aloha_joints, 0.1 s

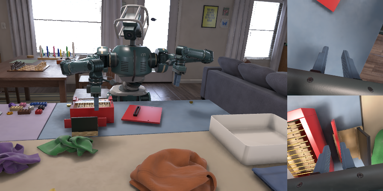R joints 87 38 -76 75 -95 101 -53, 555 -249 115, -1 0 -100, 100 -2 -1, 22. L joints 114 71 -94 131 -70 94 -28, 322 246 172, 2 -9 -100, -100 -1 -2, 30. Torso joints 264. Base. Camera 1605 -227 507, -93 19 -30, 19 98 4
[1.989, 1.238, -1.637, 2.292, -1.224, 1.639, -0.480, 0.27, 1.512, 0.667, -1.326, 1.305, -1.665, 1.766, -0.930, 0.20, 0.264, 0.000, 0.000, 0.000]

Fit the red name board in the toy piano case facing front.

[1.998, 1.389, -1.614, 2.271, -1.257, 1.778, -0.640, 0.27, 1.474, 0.658, -1.342, 1.294, -1.687, 1.719, -0.957, 0.20, 0.264, 0.000, 0.000, 0.000]
